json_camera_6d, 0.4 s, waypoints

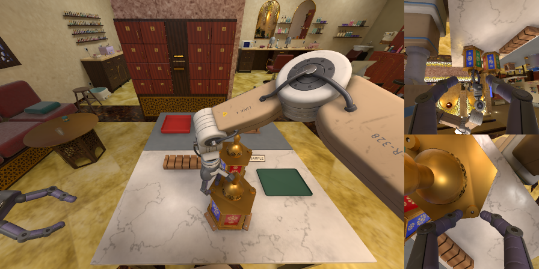R 42 206 530, 10 80 60, -68 49 -54, 29, tips 0 -23 146, 0 23 146. L -366 203 355, 79 31 53, -26 -61 75, 49, tips 0 33 146, 0 -32 147. Base. Camera 701, 0 -78 -63
{"right": {"position": [0.042, 0.206, 0.530], "rotation": [0.726, 0.352, -0.591, -0.680, 0.493, -0.542], "gripper": 0.029, "thumb": [0.000, -0.023, 0.146], "index": [0.000, 0.023, 0.146]}, "left": {"position": [-0.366, 0.203, 0.355], "rotation": [-0.553, 0.732, 0.398, -0.262, -0.606, 0.751], "gripper": 0.049, "thumb": [0.000, 0.033, 0.146], "index": [0.000, -0.032, 0.147]}, "base": [0.000, 0.000, 0.000]}

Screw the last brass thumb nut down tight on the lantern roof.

{"right": {"position": [0.041, 0.216, 0.537], "rotation": [0.974, -0.082, -0.214, -0.116, 0.629, -0.769], "gripper": 0.029, "thumb": [0.000, -0.024, 0.146], "index": [0.000, 0.022, 0.146]}, "left": {"position": [-0.366, 0.203, 0.356], "rotation": [-0.553, 0.732, 0.398, -0.262, -0.606, 0.751], "gripper": 0.050, "thumb": [0.000, 0.033, 0.146], "index": [0.000, -0.033, 0.146]}, "base": [0.000, 0.000, 0.001]}
